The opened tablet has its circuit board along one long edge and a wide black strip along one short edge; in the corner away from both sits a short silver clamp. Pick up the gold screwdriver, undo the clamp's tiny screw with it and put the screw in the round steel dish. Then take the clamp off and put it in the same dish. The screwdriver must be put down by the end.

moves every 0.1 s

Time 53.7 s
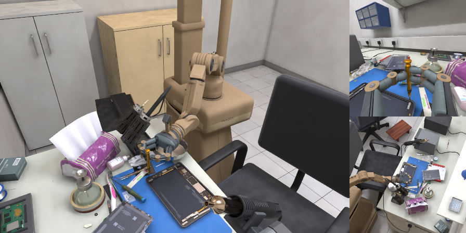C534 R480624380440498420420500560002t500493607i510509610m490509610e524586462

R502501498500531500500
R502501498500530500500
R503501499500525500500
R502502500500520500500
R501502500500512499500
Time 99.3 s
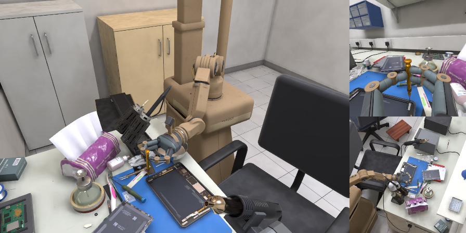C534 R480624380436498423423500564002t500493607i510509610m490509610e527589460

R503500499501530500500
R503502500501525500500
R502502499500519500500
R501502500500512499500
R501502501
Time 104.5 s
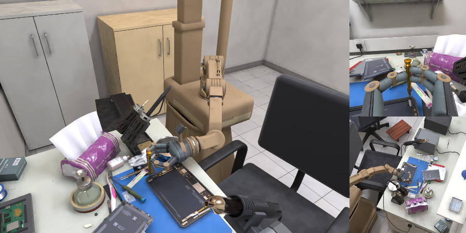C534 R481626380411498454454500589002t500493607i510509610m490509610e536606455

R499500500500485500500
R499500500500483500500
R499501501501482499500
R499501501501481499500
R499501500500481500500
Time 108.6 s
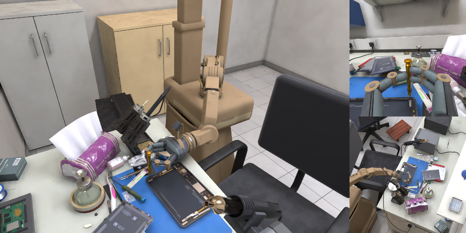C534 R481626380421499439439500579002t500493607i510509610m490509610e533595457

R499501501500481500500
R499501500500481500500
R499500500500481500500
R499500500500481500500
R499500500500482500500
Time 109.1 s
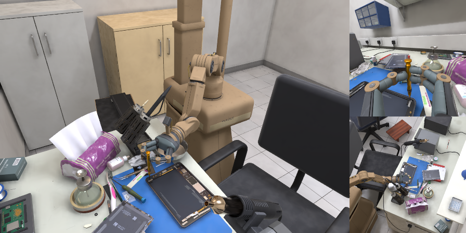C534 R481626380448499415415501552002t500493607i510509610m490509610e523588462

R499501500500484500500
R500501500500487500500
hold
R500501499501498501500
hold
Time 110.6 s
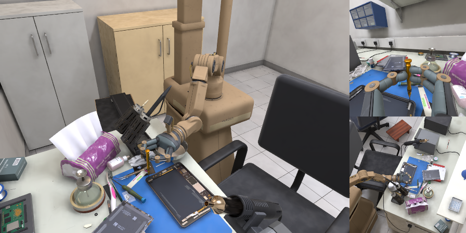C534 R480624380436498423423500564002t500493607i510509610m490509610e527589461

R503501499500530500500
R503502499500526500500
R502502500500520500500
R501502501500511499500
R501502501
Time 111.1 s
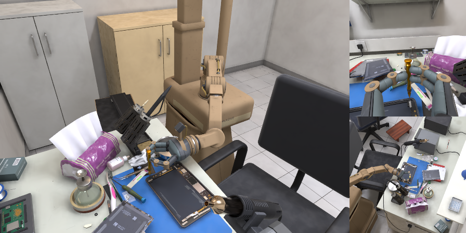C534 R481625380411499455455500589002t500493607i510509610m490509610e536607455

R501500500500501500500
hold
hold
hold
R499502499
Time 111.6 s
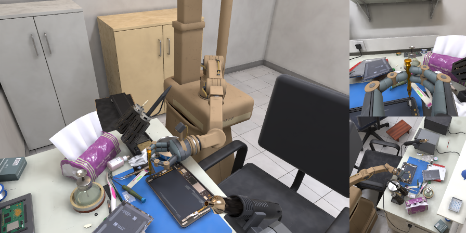C534 R481625380410499456456500590002t500493607i510509610m490509610e537608455

R498503499
R499503499
R500502499500499501500
R500501500500495501500
R499501500500490500500
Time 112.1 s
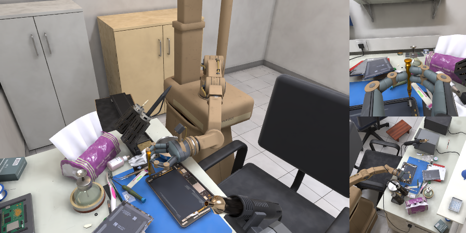C534 R481626380413498451451500587002t500493607i510509610m490509610e536606455

R498501500500486500500
R498501500500483500500
R498501501501481499500
R498501501501481499500i500488494
R499501500500481500500
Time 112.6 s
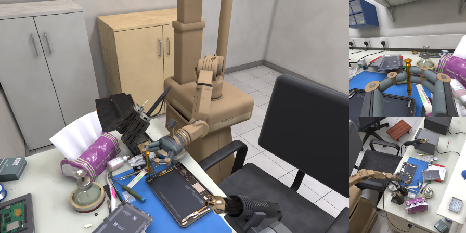C534 R480626380434499425425500566002t500493607i510509610m490509610e529591459

R499501499500481500500
R498501500500481500500
R499501500500482500500
R499501499500484501500
R499501499501488501500
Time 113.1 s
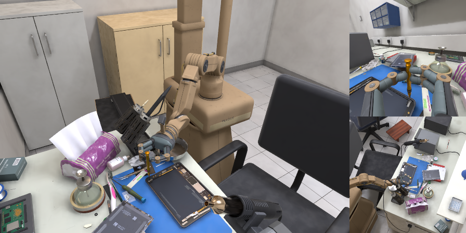C534 R480626380461498408408500539002t500493607i510509610m490509610e519588464

R499501499501493500500
hold
hold
R500501499
hold
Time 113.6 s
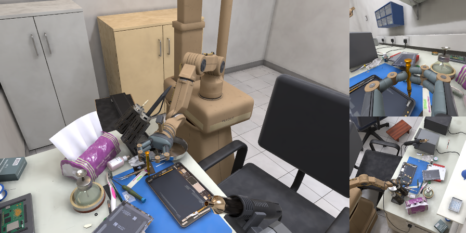C534 R480626380465499406406500535002t500493607i510509610m490509610e517588465

R500499499
R500496499500502501500
R500496498499508501500
R501497498499515501500
R502498498500523500500
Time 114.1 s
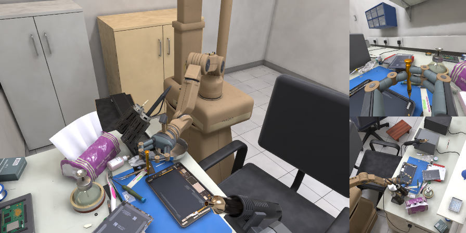C534 R480625380454498411411500546002t500493607i510509610m490509610e521587464

R502499499500529500500
R503500499500531500500
R503501499500530500500
R503501499500525500500
R502502500500520500500
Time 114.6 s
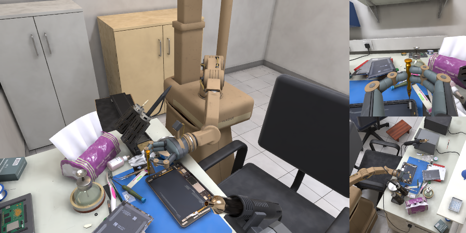C534 R480625380414498450450500586002t500493607i510509610m490509610e534599456

R502502500500512500500
R502502500
R500501501500501500500
hold
hold
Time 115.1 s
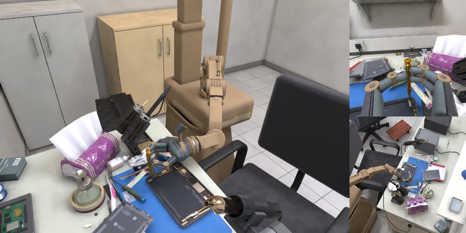C534 R481625380410499456456500590002t500493607i510509610m490509610e537609455

R500500499
R500501499
R500502500
R500502500500499500500
R499501499500495500500
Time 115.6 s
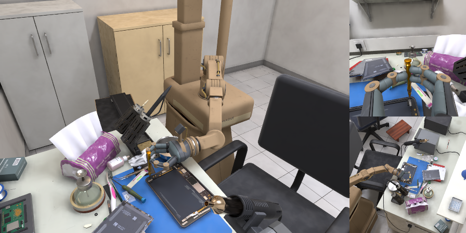C534 R481626380411499455455500589002t500493607i510509610m490509610e536609455

R499500500500490500500
R498500500500486500500
R498500500500483500500
R499501501500481500500
R499501501501481500500
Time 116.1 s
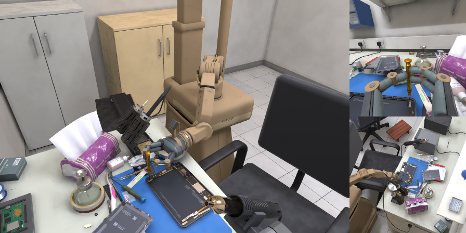C534 R480626380429498430430500571002t500493607i510509610m490509610e531593458

R498500500501481500500
R498501500500481500500
R499501500500481500500
R499500499500482500500
R499501499500484500500
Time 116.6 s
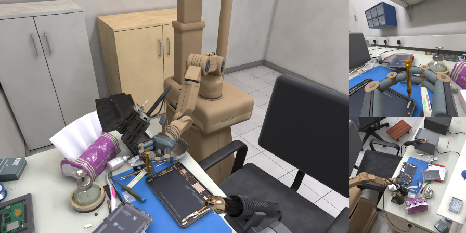C534 R480626380454498411411500546002t500493607i510509610m490509610e521588463

R499501500500488500500
R500501500501493500500
hold
hold
hold
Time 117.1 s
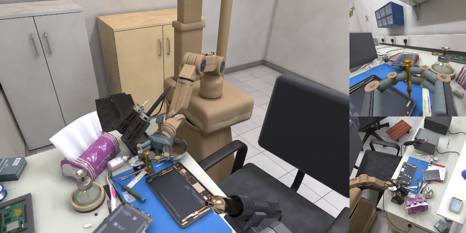C534 R480626380465499406406500535002t500493607i510509610m490509610e517588465

R500498499i500488493
R500496499500502500500
R501496499499508500500
R502497499499515501500
R502498498500523501500
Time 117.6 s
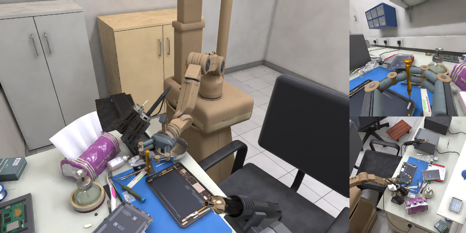C534 R480624380450498414414500550002t500493607i510509610m490509610e521587464

R502499498500529500500
R503500499500531500500
R503501499500530500500
R503502500500525500500
R502502500500520500500
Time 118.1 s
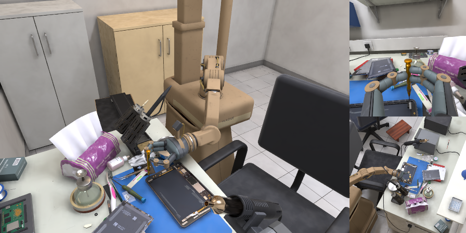C534 R480625380414498450450500586002t500493607i510509610m490509610e534599456

R501502500500512499500
hold
R501500500
R500500500
hold
hold
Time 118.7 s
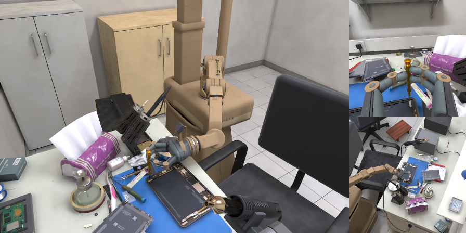C534 R481625380410499456456501590002t500493607i510509610m490509610e536608455

R500501500
hold
R499502500501500500500
R499502500
R500501500
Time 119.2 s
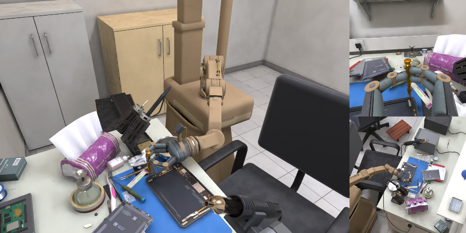C534 R480626380410499456456500590002t500493607i510509610m490509610e536608455

hold
hold
R499500500500496501500
R499500500500490501500
R499500500500486500500
R499500500500483499500
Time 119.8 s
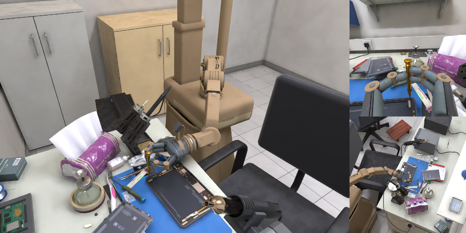C534 R480626380417498444444499583002t500493607i510509610m490509610e534599456

R499500501500481499500
R499501501500481500500
R499501500500481500500
R498501500500481500500
R499500500500481500500
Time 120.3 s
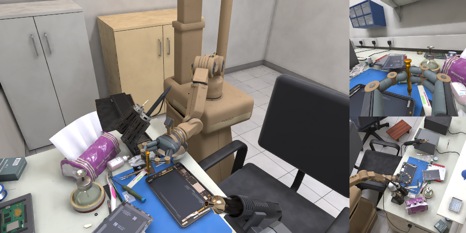C534 R480626380442498419419500558002t500493607i510509610m490509610e525589461

R499500500501482500500
R499501500501484500500
R500500500500487500500
R500500499500493500500
hold
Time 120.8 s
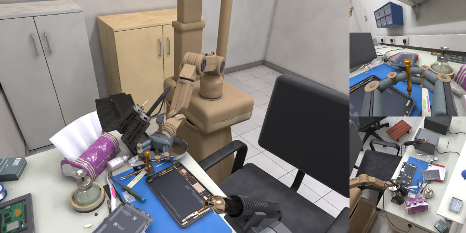C534 R480626380464499407407500536002t500493607i510509610m490509610e517587465

hold
hold
R501498500
R501496499500501500500
R501496499500508500500
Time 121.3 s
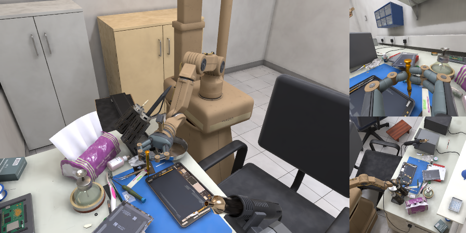C534 R480625380464499407407500536002t500493607i510509610m490509610e518587465

R501498499500516500500
R502499499499523501500
R502500498499528501500
R502500499500531500500
R503500499500530500500
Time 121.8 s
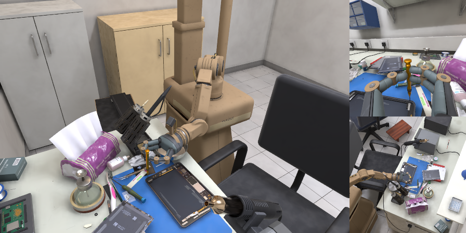C534 R480624380427498431431500573002t500493607i510509610m490509610e530591459

R503502499500525500500
R502502500501520499500
R502502500501512499500
hold
hold
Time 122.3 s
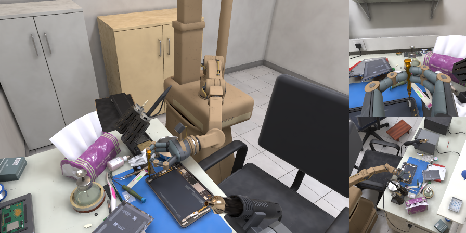C534 R481625380410499456456500590002t500493607i510509610m490509610e536608455

hold
R500501500
hold
R500502499
R500503499
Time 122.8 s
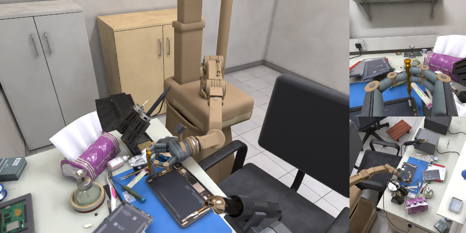C534 R481626380410499456456500590002t500493607i510509610m490509610e536609455

hold
hold
hold
R499500500499495500500
R499500500499490500500
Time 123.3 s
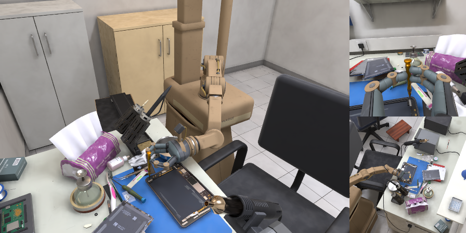C534 R481626380413498451451500587002t500493607i510509610m490509610e536606455

R499500501500486500500
R499500500501483500500
R498500500501482500500
R498500501500481500500
R499500501500481500500
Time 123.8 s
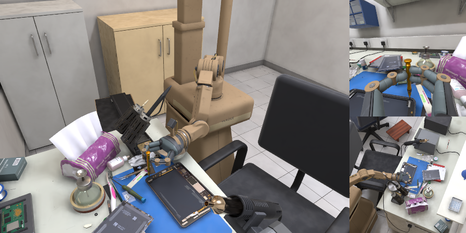C534 R480626380433498425425500567002t500493607i510509610m490509610e529591459

R499501500500481500500
R499501500500481500500
R499500500500481500500
R499500499500484500500
R499500499500488500500
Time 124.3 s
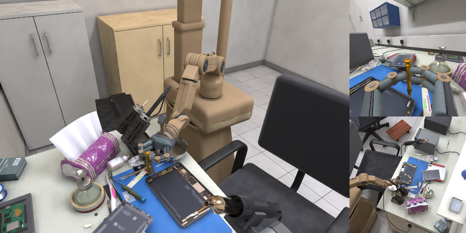C534 R480626380461499408408500539002t500493607i510509610m490509610e519588464

R500501500500493500500
hold
hold
hold
R500498499
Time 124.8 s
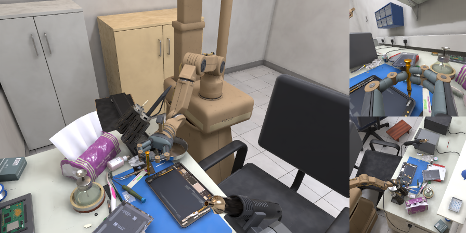C534 R480626380464499407407500536002t500493607i510509610m490509610e517588465

R500496499500501500500
R501496499500508501500
R502497499500516501500
R502498498500523500500
R502499498500528500500
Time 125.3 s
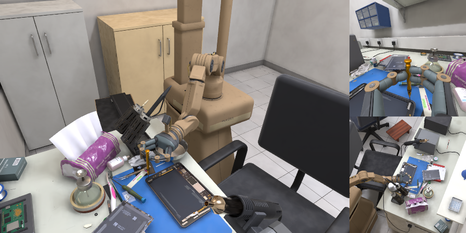C534 R480624380441498420420500559002t500493607i510509610m490509610e524587462

R502500499500531500500
R503501499500531500500
R503502499500525500500
R502503500500519499500
R501502501500512499500
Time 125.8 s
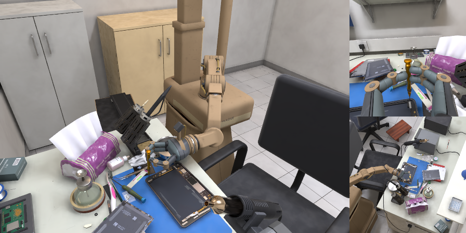C534 R481625380411499454454500589002t500493607i510509610m490509610e536604456

hold
hold
R500500500
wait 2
R500501499
R500502499
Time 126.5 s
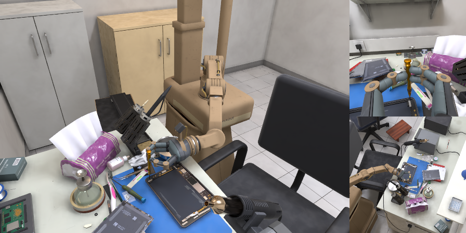C534 R481625380410499456456500590002t500493607i510509610m490509610e536609455

R500503499
hold
R500502500t500516482i500489495
hold
hold
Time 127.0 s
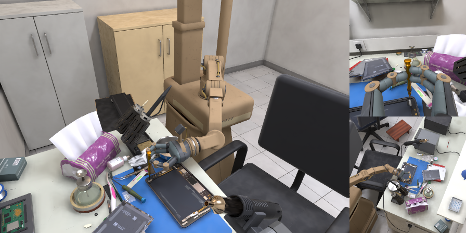C534 R481626380410499456456500590002t500493607i510509610m490509610e536610455

hold
R499500499501495500500
R499500500501490500500
R498500501500486500500
R498500500500483500500
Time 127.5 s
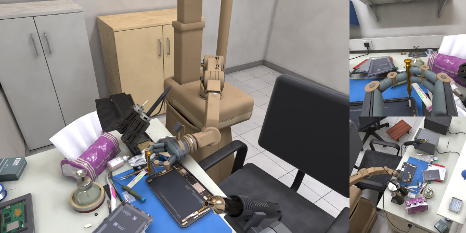C534 R481626380415499447447500585002t500493607i510509610m490509610e534599456

R499500500500481500500
R499501501500481500500
R499501501500481500500
R499500500500481500500
R499500500501481500500
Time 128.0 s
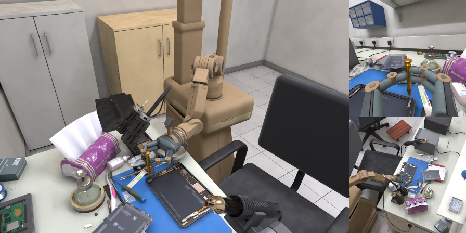C534 R480626380439498421421500561002t500493607i510509610m490509610e525589461

R499500500501482500500
R499501500500484500500
R499501499500488500500
R500501499500493500500
hold
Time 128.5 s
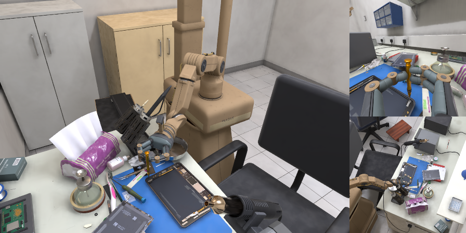C534 R480626380464499407407500536002t500493607i510509610m490509610e517588465

hold
R500498499
R500496499500501500500
R501496499500508500500
R502497499500516501500
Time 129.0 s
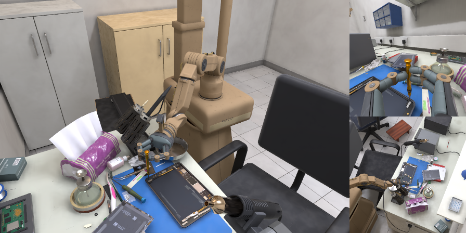C534 R480625380462499407407500538002t500493607i510509610m490509610e519587465

R502499498500523501500
R502500498500529500500
R502500499500531500500
R503500499500530500500
R503501499500525500500
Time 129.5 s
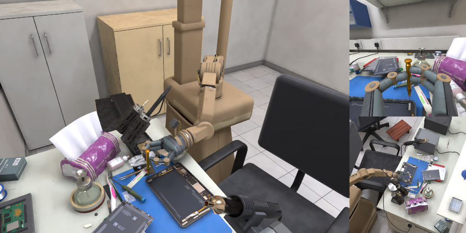C534 R480624380420498440440500580002t500493607i510509610m490509610e533595457

R502502500500519500500
R501502501500512500500
hold
R500500500500501500500
R500500500
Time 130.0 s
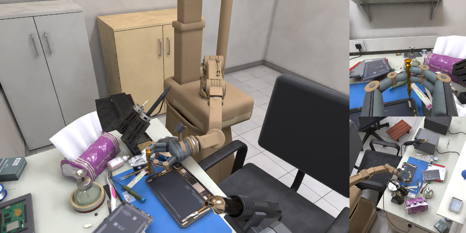C534 R481625380410499456456500590002t500493607i510509610m490509610e536609455

hold
hold
R500501499
R500502499
R500503499
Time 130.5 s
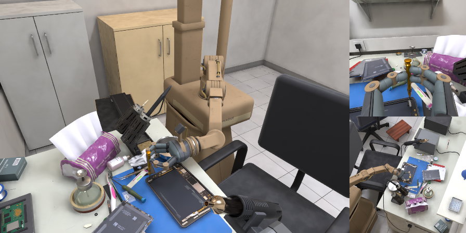C534 R481626380410499456456500590002t500493607i510509610m490509610e536610455

R500502499
hold
hold
R499500500500495500500
R499500500500490500500
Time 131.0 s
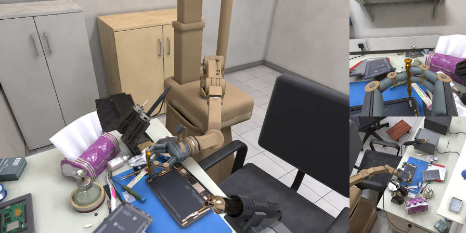C534 R481626380413498451451500587002t500493607i510509610m490509610e536607455

R499500501500486500500
R499500501500482500500
R499501501500481499500
R499501500500481499500
R498500500501481500500
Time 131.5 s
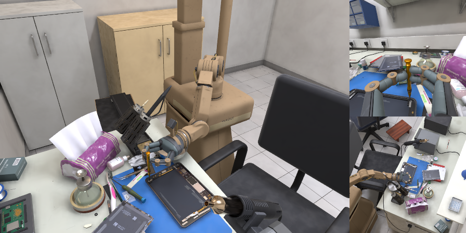C534 R480626380434498425425500566002t500493607i510509610m490509610e529591459

R498500500501481500500
R499501500500481500500
R499501500500482500500
R499501500500484500500
R500501500500488500500i500488493
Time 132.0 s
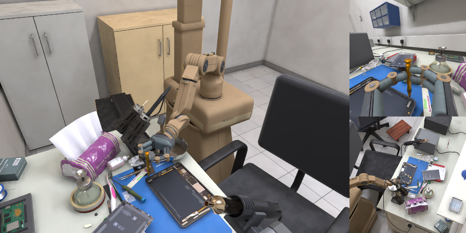C534 R480626380459499409409501541002t500493607i510510610m490509610e519588464

R500501499500493501500
R500501499
hold
hold
hold
